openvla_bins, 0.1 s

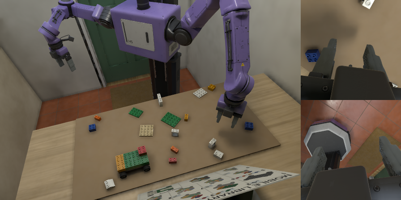R -476 -193 1060, 10 69 71, -84 -33 44, 94. L 316 89 774, 9 69 71, -85 -32 42, 48. Base. Camera 754, -10 -69 -71

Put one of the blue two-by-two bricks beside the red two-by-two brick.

128 128 128 128 128 128 255 149 126 134 127 120 119 132 128 128 128
